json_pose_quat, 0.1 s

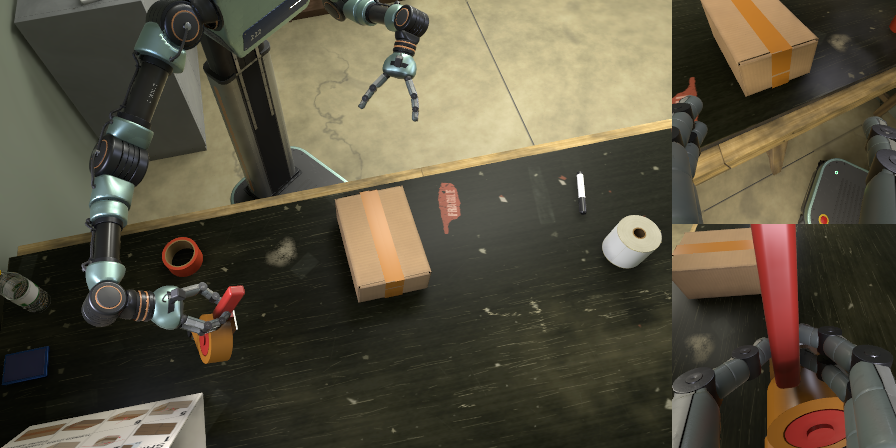R 509 -590 249, 49 64 -59, 80 -60 1, 16, tips 0 -16 145, 12 16 146, -12 17 147. L 411 99 197, 32 -76 -57, -92 -40 1, 126, tips 0 75 146, 12 -74 147, -12 -74 147. Base. Camera 986 -661 1318, -35 32 -88, 74 67 -5
{"right": {"position": [0.509, -0.590, 0.249], "rotation": [0.198, -0.798, -0.398, -0.406], "gripper": 0.016, "thumb": [0.000, -0.016, 0.145], "index": [0.012, 0.016, 0.146], "middle": [-0.012, 0.017, 0.147]}, "left": {"position": [0.411, 0.099, 0.197], "rotation": [0.259, 0.742, -0.482, 0.387], "gripper": 0.126, "thumb": [0.000, 0.075, 0.146], "index": [0.012, -0.074, 0.147], "middle": [-0.012, -0.074, 0.147]}, "base": [0.000, 0.000, 0.000]}

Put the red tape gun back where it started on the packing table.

{"right": {"position": [0.512, -0.587, 0.232], "rotation": [0.191, -0.803, -0.402, -0.397], "gripper": 0.001, "thumb": [0.000, 0.010, 0.132], "index": [0.012, -0.006, 0.137], "middle": [-0.012, -0.007, 0.136]}, "left": {"position": [0.410, 0.099, 0.198], "index": [0.012, -0.073, 0.147]}}
